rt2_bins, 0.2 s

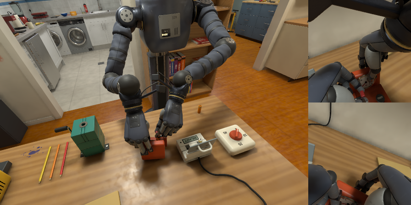R 634 -289 82, 5 17 -98, 96 -27 0, 16, tips 15 30 124, 23 61 126, 6 62 125, -10 43 56, -22 42 51. L 592 -242 84, -5 -50 -86, -97 24 -8, 1, tips 15 -35 124, 16 -58 126, 6 -44 71, -10 -40 63, -21 -40 57. Camera 922 -329 513, -75 19 -63, 30 95 -7

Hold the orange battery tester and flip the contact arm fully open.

0 128 128 128 128 128 128 251 128 128 128 128 128 128 128 128 128 128 128 128 128 128 128 129 130 132 128 126 126 254 128 128 128 128 128 128 128 128 126 128 128 126 128 128 127
